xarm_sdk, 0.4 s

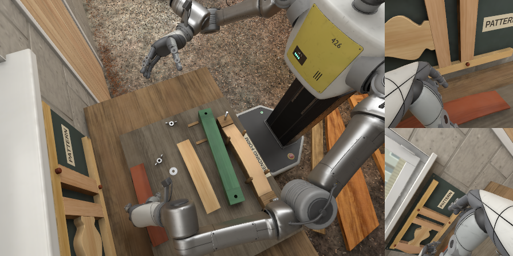R 637 -138 334, 43 90 -10, 85 -44 -28, 104, tips 9 -10 133, 25 112 135, 7 113 135, -11 113 131. L 850 183 106, 0 -46 -89, -100 0 0, 58, tips 10 0 134, 16 -102 135, 7 -47 80, -11 -43 71. Base. Camera 719 318 835, -16 -40 -90, -92 39 -1
right.set_servo_cartesian([637.5, -137.8, 333.6, -109.1, -72.6, -7.6])
right.set_gripper_position(850)
right.move_thumb(8.8, -10.0, 133.1)
right.move_index(24.9, 112.2, 134.9)
right.move_middle(6.5, 112.7, 135.3)
right.move_ring(-11.4, 113.1, 131.4)
left.set_servo_cartesian([850.4, 182.5, 105.9, -180.0, -27.6, -89.9])
left.set_gripper_position(474)
left.move_thumb(10.3, -0.1, 133.9)
left.move_index(16.2, -101.6, 135.5)
left.move_middle(6.9, -46.8, 80.5)
left.move_ring(-10.7, -43.2, 71.4)
base.move(0.0, 0.0, 0.0)

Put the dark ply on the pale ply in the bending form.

right.set_servo_cartesian([637.4, -137.9, 333.6, -109.3, -72.6, -7.4])
left.set_servo_cartesian([850.4, 183.1, 102.6, -179.9, -27.6, -89.9])
left.set_gripper_position(451)
left.move_thumb(10.8, -3.1, 133.9)
left.move_index(16.2, -98.1, 135.5)
left.move_middle(6.9, -46.8, 80.6)
left.move_ring(-10.5, -43.2, 70.6)
base.move(0.1, 0.1, 0.0)
